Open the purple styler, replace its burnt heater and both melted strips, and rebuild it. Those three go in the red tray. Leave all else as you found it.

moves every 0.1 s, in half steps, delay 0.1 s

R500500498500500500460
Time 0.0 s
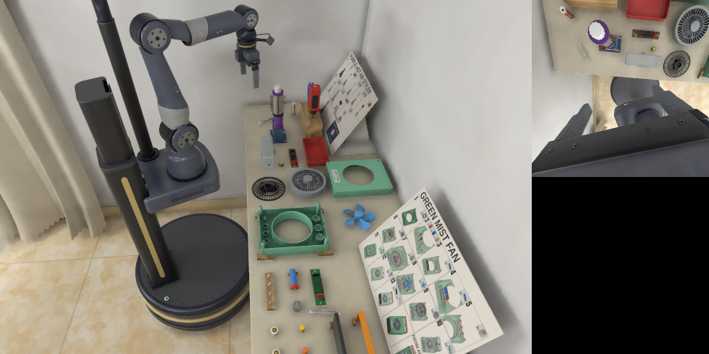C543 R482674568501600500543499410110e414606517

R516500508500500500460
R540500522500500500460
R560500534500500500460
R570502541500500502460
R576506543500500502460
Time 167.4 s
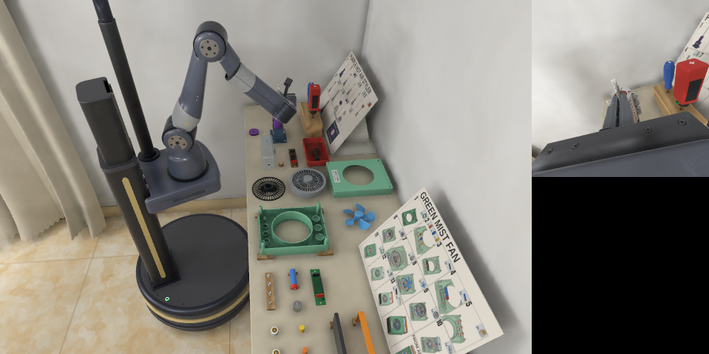C543 R509697577494529596600500507002e457615520

R500548498
R500540498
R498528500
R498514500
hold
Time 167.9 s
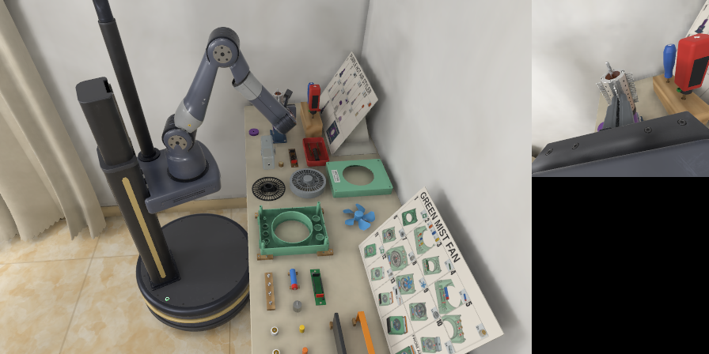C543 R509708577494529595600500507002e466620520

hold
R500500500500500500540
R498500500500500500540
R498498498500500500540
R498498498500500500540
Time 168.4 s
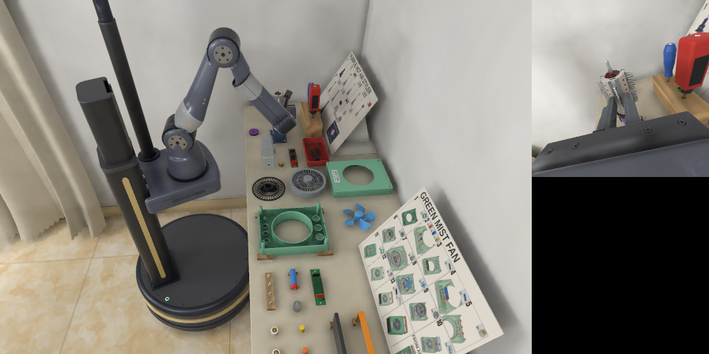C543 R509708577494529595600500507020e466620520

R500498500500500500533
hold
hold
hold
R500498496
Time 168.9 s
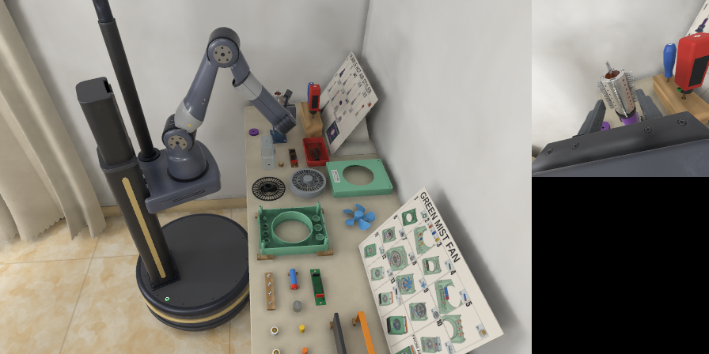C543 R509708577494529595600500507057e466620520

R500492474
R500486448500502500500
R483488438492506500500
R464496444484514500500
R436512457468528502500
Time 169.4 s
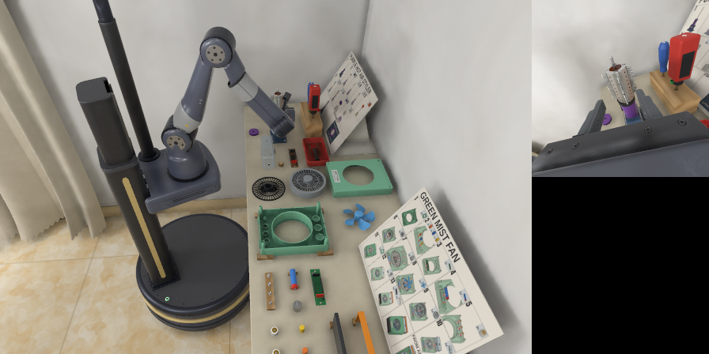C543 R507706567497533594600500503057e462618516

R418528473454538504500
R414538493446544508500
R426544511444544514500
R446540518452538516500
R464532520462532514500
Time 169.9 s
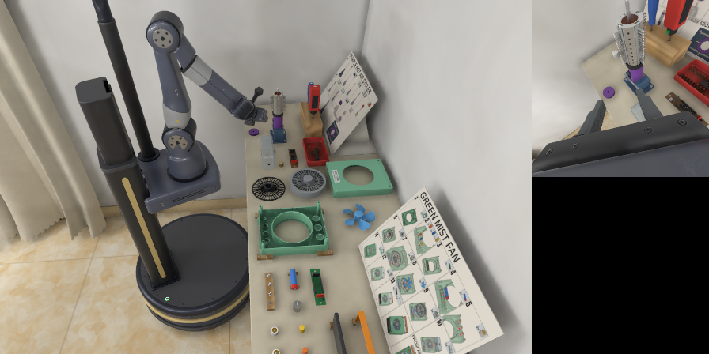C543 R487715564523571567594501466057e425607519

R480524518470526514500
R486518518476522512500
R490516518480520512500
R492516518484518512500
R492516520484518512500
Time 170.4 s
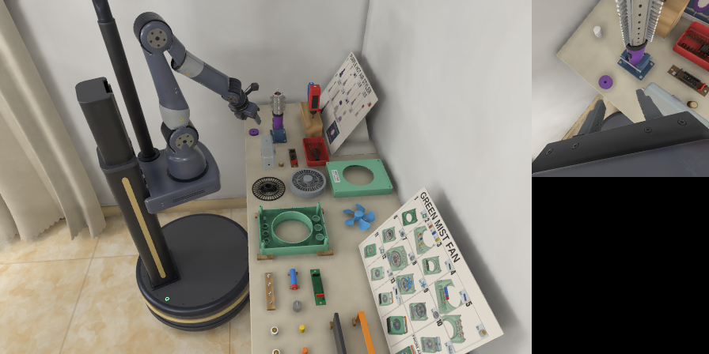C543 R482720569527587541584500446057e416606518

R492516522482520514500
R492520528478524518500
R492526538474528522500
R496538556472536530500
R501548570470540534500
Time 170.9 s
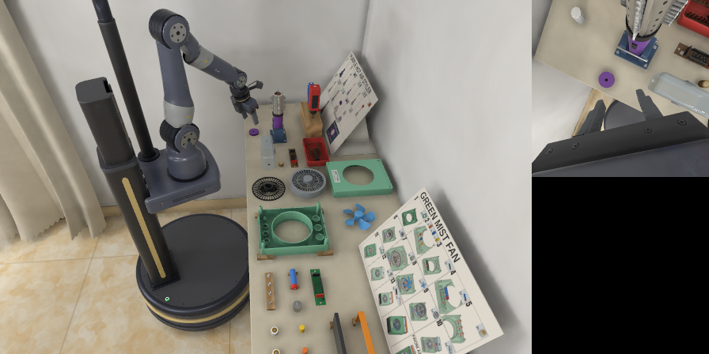C543 R480726579518597517570500428057e426607526

R503554566476532530500
R504548546486520520500
R504530524494512510500
hold
hold
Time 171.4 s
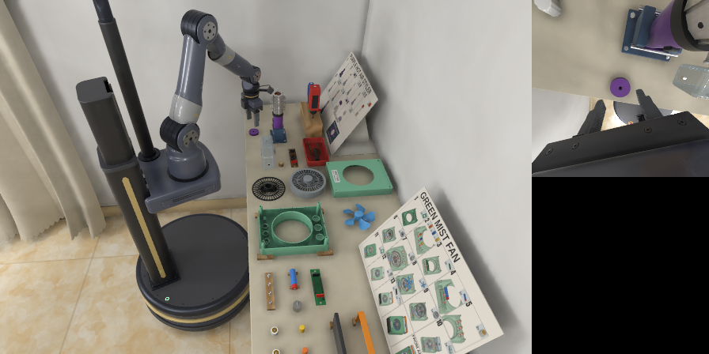C543 R481738592500600499552499415057e444616550

hold
hold
hold
R500498496
hold
hold
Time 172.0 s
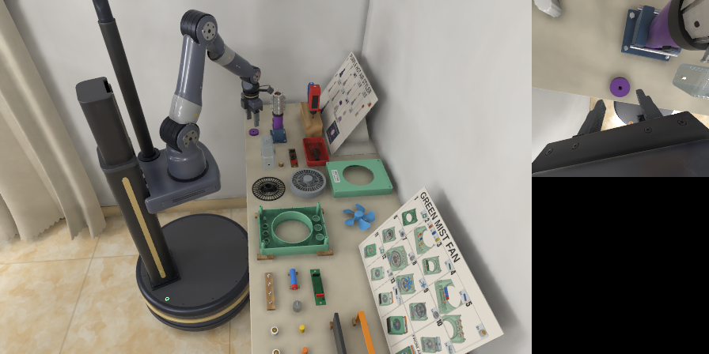C543 R481738591500600500552499415057e444616549

hold
R504520500
R506540502
R504550502
R500548500
R498540498
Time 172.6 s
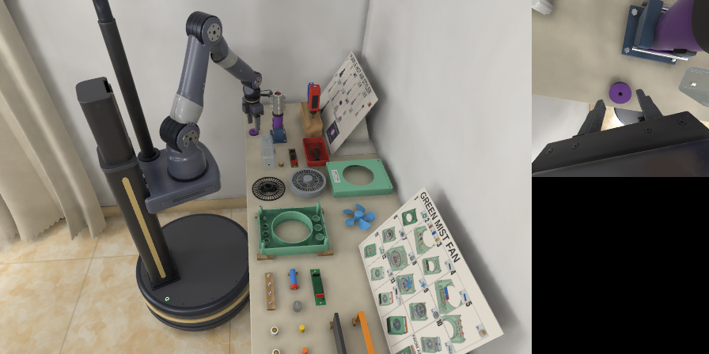C543 R481745592500600499552500415057e448619554

R500530498
R500516498
R500502498502500500500
hold
hold
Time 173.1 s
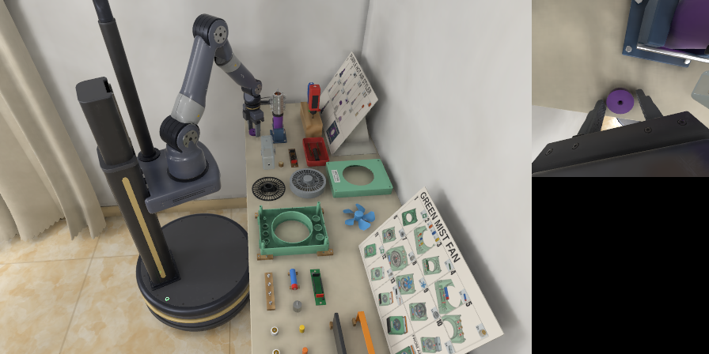C543 R481752592500600500552500415057e451622558

R500500498500500500480
hold
hold
hold
hold
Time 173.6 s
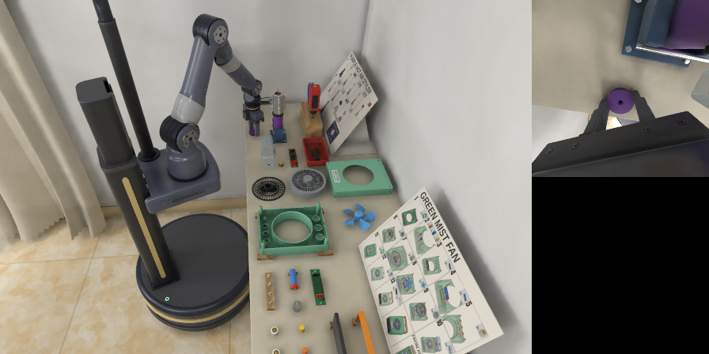C543 R481752592500600500552500415042e451622558

hold
R500490500
R500454500
R500416498
R500400498
R502398498500498502500
